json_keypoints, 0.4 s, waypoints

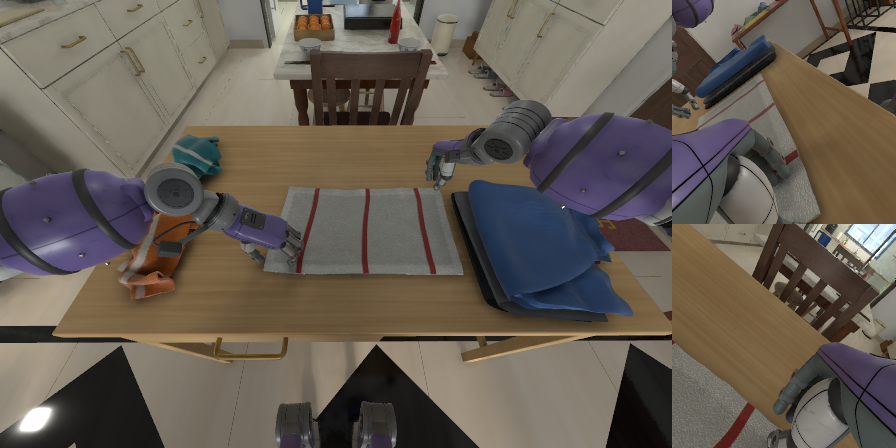R 600 -241 812, 0 -1 -100, 99 13 0, 17, tips 14 31 124, 21 62 126, 3 62 126, -12 62 121. L 407 126 776, 1 -1 -100, -1 100 -1, 47, tips 15 -16 124, 21 -77 125, 4 -78 125, -13 -78 122. Base. Head 0 54. Camera 182 0 1215, 58 0 -81, 0 -100 0
{"right": {"points": [600.3, -240.0, 932.3, 581.9, -243.4, 812.3, 618.2, -238.6, 812.2], "thumb": [14.2, 30.7, 124.5], "index": [20.9, 62.3, 125.8], "middle": [3.4, 62.3, 125.7], "ring": [-12.3, 62.1, 121.2]}, "left": {"points": [406.2, 127.3, 896.4, 407.3, 159.3, 776.0, 407.7, 92.8, 776.7], "thumb": [15.3, -16.0, 124.5], "index": [21.2, -77.4, 125.3], "middle": [3.7, -77.8, 125.0], "ring": [-12.5, -77.8, 121.6]}, "base": [0.0, 0.0, 0.000], "head": [0.000, 0.951]}

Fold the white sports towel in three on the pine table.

{"right": {"points": [599.7, -177.4, 959.4, 579.6, -187.0, 839.6, 618.1, -169.1, 839.2], "thumb": [14.7, 27.5, 124.5], "index": [20.9, 66.2, 125.8], "middle": [3.8, 66.3, 125.8], "ring": [-12.3, 66.6, 121.2]}, "left": {"points": [406.3, 127.0, 894.7, 407.3, 160.1, 774.5, 407.6, 92.4, 774.9], "thumb": [15.0, -16.1, 124.5], "index": [21.5, -77.5, 125.4], "middle": [4.7, -78.7, 126.0], "ring": [-12.4, -77.2, 121.7]}, "base": [0.0, -0.1, 0.000]}
